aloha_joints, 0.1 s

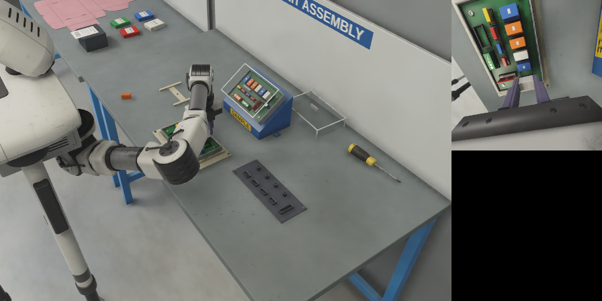R joints 67 107 -80 120 -70 89 -35, 642 -28 83, 0 0 -100, 100 -1 0, 27. Torso joints 554. Base. Camera 83 -1014 1044, 40 62 -68, 83 -55 -1
[1.170, 1.876, -1.401, 2.097, -1.227, 1.562, -0.605, 0.24, 0.554, 0.000, 0.000, 0.000]

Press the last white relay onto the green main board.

[1.161, 1.865, -1.433, 2.107, -1.253, 1.547, -0.591, 0.00, 0.554, 0.000, 0.000, 0.000]
